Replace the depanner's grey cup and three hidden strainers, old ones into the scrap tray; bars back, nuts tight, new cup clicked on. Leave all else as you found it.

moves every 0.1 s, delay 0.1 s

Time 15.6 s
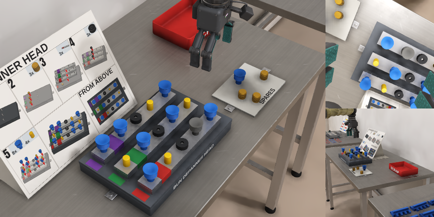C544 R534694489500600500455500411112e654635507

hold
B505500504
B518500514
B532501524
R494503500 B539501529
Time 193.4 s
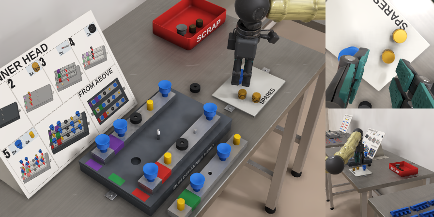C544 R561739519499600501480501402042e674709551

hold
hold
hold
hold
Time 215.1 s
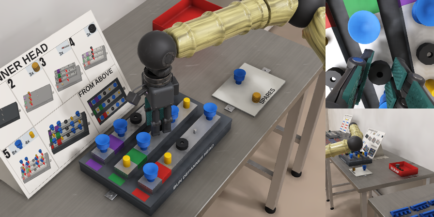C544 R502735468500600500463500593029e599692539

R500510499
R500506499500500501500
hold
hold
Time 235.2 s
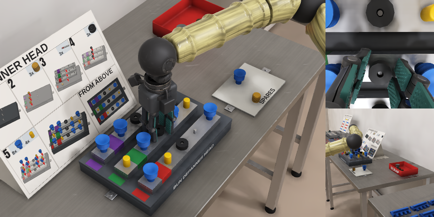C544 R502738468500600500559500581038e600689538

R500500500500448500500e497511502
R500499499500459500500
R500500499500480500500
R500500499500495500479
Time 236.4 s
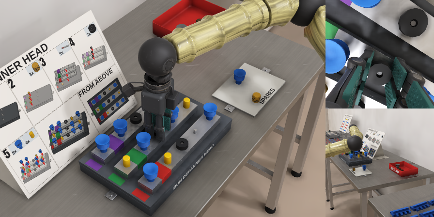C544 R502738468500600500554500584029e600689538

R500500499500553500500e502491498
R500500499500552500500
R500500499500552500500e502490497
R500500499500553500500e502491497
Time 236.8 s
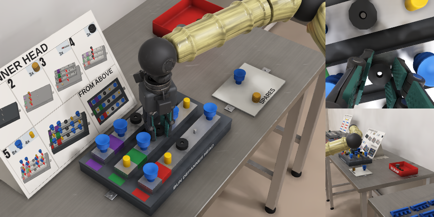C544 R502738468500600500599500511029e602684537

R499500499500553500500
R499500499501553500500e502488496
R499500499501553500500
R499500499500553501500e502489496
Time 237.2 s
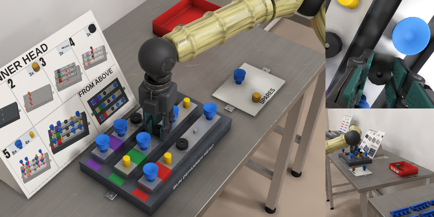C544 R502739468500600500583500444029e603679536

R499500499500553501500
R499500499501553500500e501488495
R499500499501553500500
R499500499501552501500e502486494
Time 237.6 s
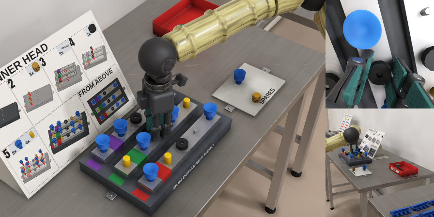C544 R503739468501600500508500400029e604673534

R499500499501552501500
R499500499501553500500e502485493
R499500499501553500500
R499500499501553500500e502484492
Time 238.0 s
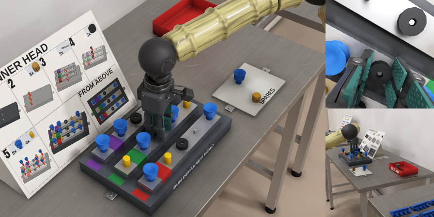C544 R503739468500600499435500424029e605667531

R499500499501553500500
R499500499501553500500e502483491
R499500499501553500500
R499500499501553500500e502481488
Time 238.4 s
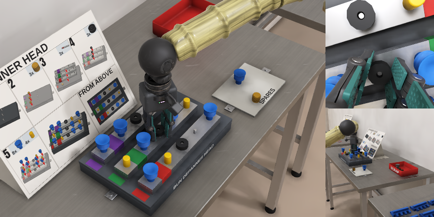C544 R502739468500600500401500483029e606660527

R499500499501554500500e502481488
R499500499501548500500
R499499499501527500500
R499499499501509500500
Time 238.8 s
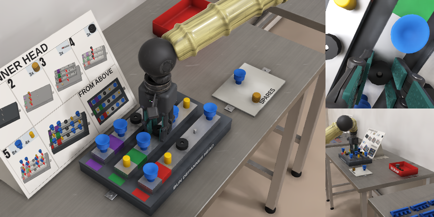C544 R502739468500600500416500554029e607653522

hold
hold
R499499499500499500510
R499499499500499500509
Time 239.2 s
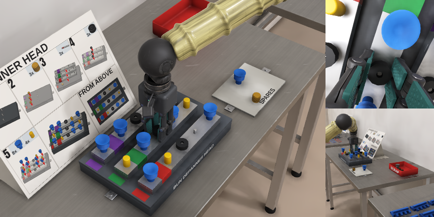C544 R502739468500600500417500555031e607652522

hold
hold
R501500500500493500500e500505504
R501500500500474500500e499513509
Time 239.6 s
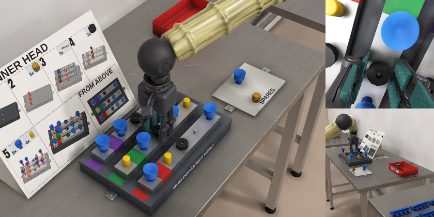C544 R502738468500600500414500551038e607653522

R500501500500455500500e498519512
R500500500500447500500e497520512
R500500499500446500500e497519512
R500500499500447500500e497518511
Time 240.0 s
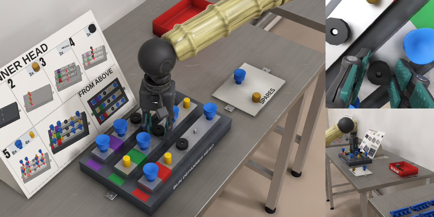C544 R502738468500600500402500481038e606661528

R500501500500447500500
R500500500500446500500e497517508
R500499500500446500500e498518509
R500500500500447500500e497517508
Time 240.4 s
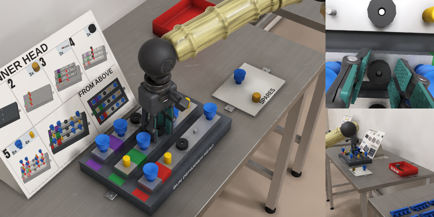C544 R502738468500600500437500422038e605669532

R500500500500447500500
R500500499500446500500e497515506
R500500499501446500500
R500501500500447500500e496515505
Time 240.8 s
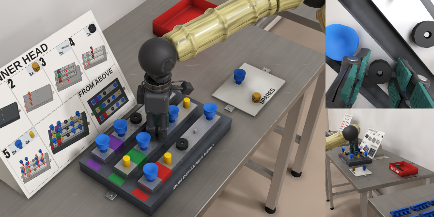C544 R502739468500600500513500401038e604675534

R500500499500448499500
R500500500500448500500e496514504
R500500499500448500500
R500500500500449500500e497513504
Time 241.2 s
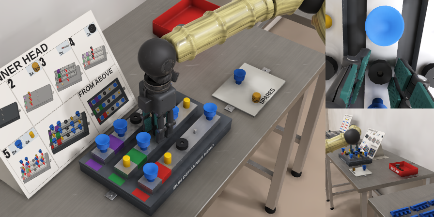C544 R502739468500600500579500439038e602680536

R500499500500449500500
R500500500500449500500e497512503
R500500499500449500500
R500500499500449500500e497512503
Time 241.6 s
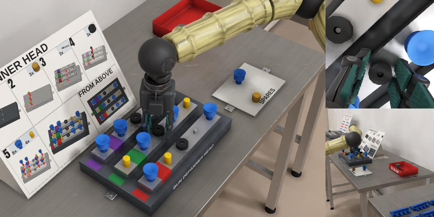C544 R502739468500600500598500521038e601685537

R500500500500449500500
R500500500500449500500e497512503
R500500500500449500500
R500500499500448500500e497510502
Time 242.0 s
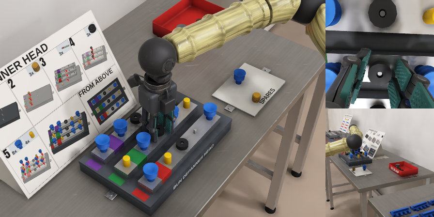C544 R502738468500600500564500577038e600690539

R500500499501449500500
R500500499500449500500e496510501
R500500499500449499500
R500500500500451499500e497511502
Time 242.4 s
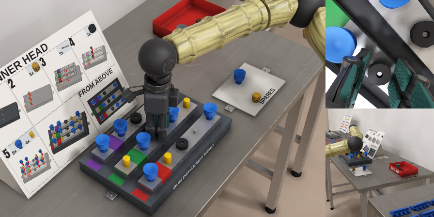C544 R502739468500600500482500598038e599693539

R500500500500468500500
R500500500500488500479
hold
hold
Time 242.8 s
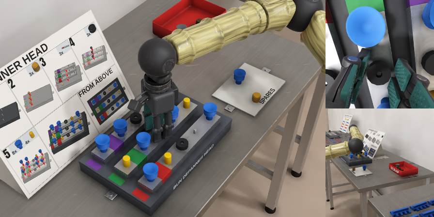C544 R502739468500600500455500589028e598695540

hold
R500499500500503500500
R500499500500519501500
R500499500500539501500e502494499
